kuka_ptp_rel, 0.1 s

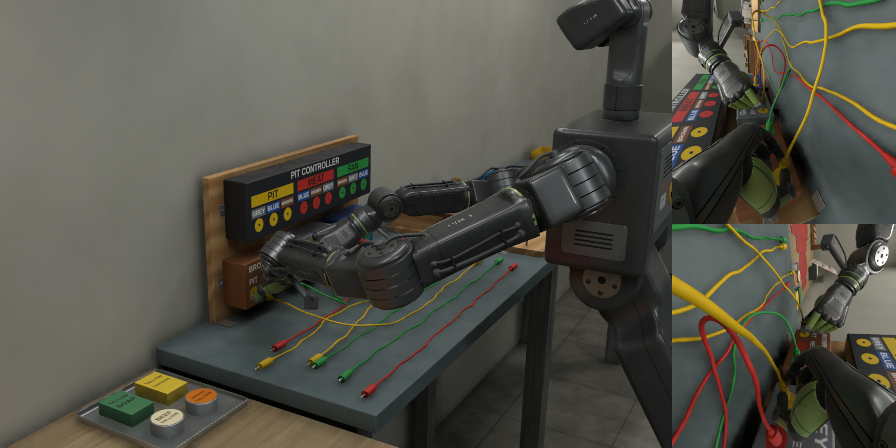R joints 61 13 -71 69 55 -34 -52, 644 49 60, 70 1 -71, 0 100 1, 3, tips 18 34 106, 19 59 108, 6 45 62, -10 43 56, -22 42 51. L joints 58 46 -67 73 106 -35 -105, 645 233 59, 72 -1 -70, 2 100 0, 3, tips 17 -34 106, 18 -58 108, 7 -45 63, -10 -43 56, -22 -42 51. Torso joints 468. Base. Camera -276 1438 653, 50 -82 -28, -85 -52 0

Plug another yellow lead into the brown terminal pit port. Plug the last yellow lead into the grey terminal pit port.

R: PTP_REL {A1 0.01, A2 -0.04, A3 0.00, A4 -0.09, A5 0.08, A6 0.02, A7 -0.08}
R: GRIP(0.0)
L: PTP_REL {A1 0.00, A2 -0.05, A3 0.02, A4 -0.09, A5 0.03, A6 -0.03, A7 -0.06}
L: GRIP(0.0)
